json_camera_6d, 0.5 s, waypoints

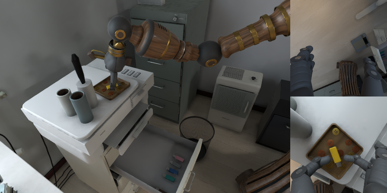R -135 -58 727, -24 67 71, -11 -74 66, 30, tips 0 -28 129, 23 93 137, 0 20 131, -23 92 137. L 163 419 205, 7 76 65, -39 -58 72, 126, tips 0 76 145, 23 -74 147, 0 -74 147, -23 -74 147. Camera 852, -7 -76 -65
{"right": {"position": [-0.135, -0.058, 0.727], "rotation": [-0.965, -0.077, -0.250, -0.112, -0.740, 0.663], "gripper": 0.030, "thumb": [0.000, -0.028, 0.129], "index": [0.023, 0.093, 0.137], "middle": [0.000, 0.020, 0.131], "ring": [-0.023, 0.092, 0.137]}, "left": {"position": [0.163, 0.419, 0.205], "rotation": [-0.917, 0.307, -0.257, -0.393, -0.576, 0.717], "gripper": 0.126, "thumb": [0.000, 0.076, 0.145], "index": [0.023, -0.074, 0.147], "middle": [0.000, -0.074, 0.147], "ring": [-0.023, -0.074, 0.147]}}

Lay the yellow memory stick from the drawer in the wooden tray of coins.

{"right": {"position": [-0.121, -0.088, 0.689], "rotation": [-0.966, -0.078, -0.248, -0.111, -0.740, 0.663], "gripper": 0.029, "thumb": [0.000, -0.025, 0.129], "index": [0.023, 0.102, 0.130], "middle": [0.000, 0.023, 0.131], "ring": [-0.023, 0.102, 0.129]}, "left": {"position": [0.163, 0.419, 0.206], "rotation": [-0.917, 0.306, -0.255, -0.392, -0.576, 0.717], "gripper": 0.126, "thumb": [0.000, 0.076, 0.145], "index": [0.023, -0.074, 0.147], "middle": [0.000, -0.074, 0.147], "ring": [-0.023, -0.074, 0.147]}}
